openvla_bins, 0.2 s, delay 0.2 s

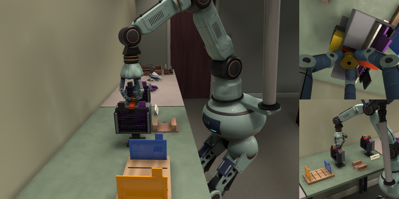R -69 -7 813, 4 95 31, -24 31 -92, 22, tips 0 -19 145, 17 8 145, -16 12 146. Base. Camera 1222, -4 -95 -31

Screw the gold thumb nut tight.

128 128 128 130 209 153 13 128 128 128 127 129 128 127 127 128 128 128 128
